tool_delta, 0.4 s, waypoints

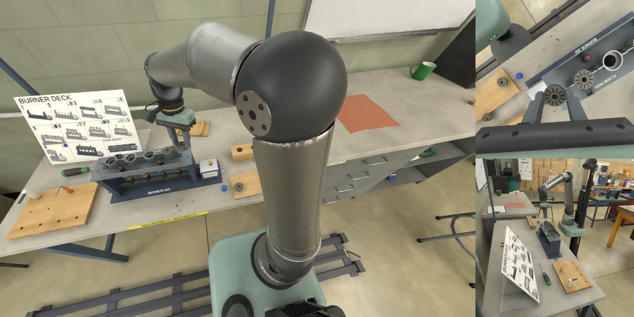R -191 404 373, -3 99 -16, -96 1 28, 36. Base. Camera 635, 0 80 60, 100 0 0

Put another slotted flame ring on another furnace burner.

R545593485497482528490 B500500500
